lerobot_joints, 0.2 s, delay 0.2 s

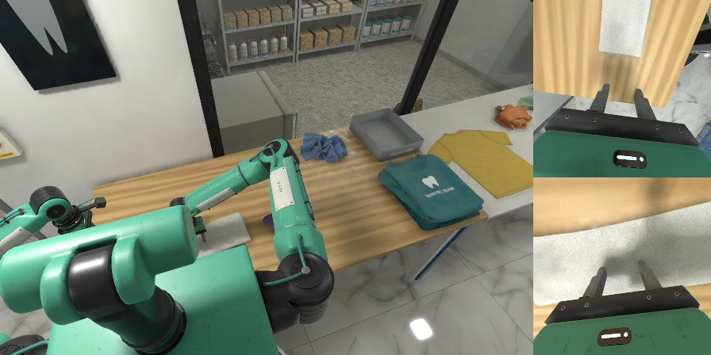R joints 86 15 -116 100 -99 65 -97, 497 -3 30, 0 0 -100, 9 -100 0, 60. L joints 72 61 -69 123 88 -94 -29, 475 263 221, -1 -10 -100, -100 0 1, 46. Torso joints 674. Base. Camera -105 -128 990, 64 -19 -74, -30 -95 -2
{"right_j1.pos": 86.4, "right_j2.pos": 15.0, "right_j3.pos": -115.5, "right_j4.pos": 100.0, "right_j5.pos": -99.1, "right_j6.pos": 64.9, "right_j7.pos": -97.0, "right_grip.pos": 54, "left_j1.pos": 71.9, "left_j2.pos": 60.8, "left_j3.pos": -69.1, "left_j4.pos": 123.2, "left_j5.pos": 88.2, "left_j6.pos": -94.1, "left_j7.pos": -29.1, "left_grip.pos": 42, "t1.pos": 674.0, "forward.pos": 0.0, "left.pos": 0.0, "turn_left.pos": 0.0}

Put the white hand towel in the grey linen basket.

{"right_j1.pos": 85.4, "right_j2.pos": 14.6, "right_j3.pos": -116.0, "right_j4.pos": 99.1, "right_j5.pos": -99.9, "right_j6.pos": 64.3, "right_j7.pos": -97.0, "right_grip.pos": 54, "left_j1.pos": 71.9, "left_j2.pos": 60.8, "left_j3.pos": -69.1, "left_j4.pos": 123.2, "left_j5.pos": 88.2, "left_j6.pos": -94.1, "left_j7.pos": -29.1, "left_grip.pos": 42, "t1.pos": 674.0, "forward.pos": 0.0, "left.pos": 0.1, "turn_left.pos": 0.0}
